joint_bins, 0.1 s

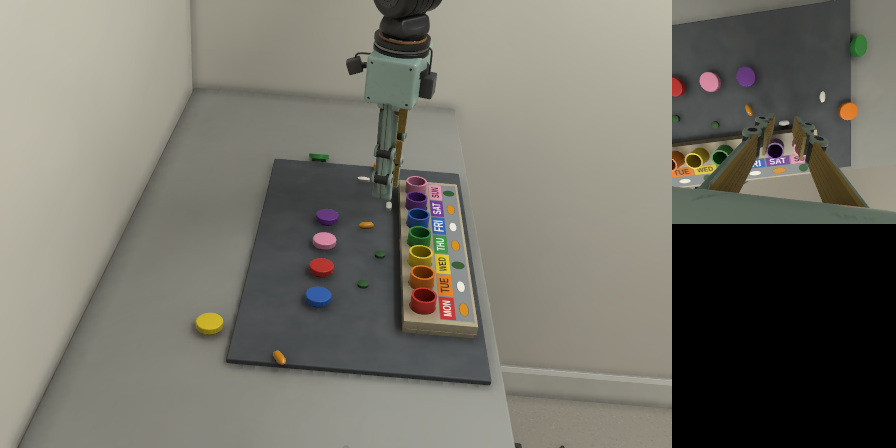R joints 15 40 109 0 31 -33, 737 -184 67, 0 0 -100, 31 -95 0, 37. Torso joints 145. Base. Camera 103 904 766, 47 -70 -54, -80 -59 7

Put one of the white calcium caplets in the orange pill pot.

128 129 128 128 127 116 53 128 128 128 128
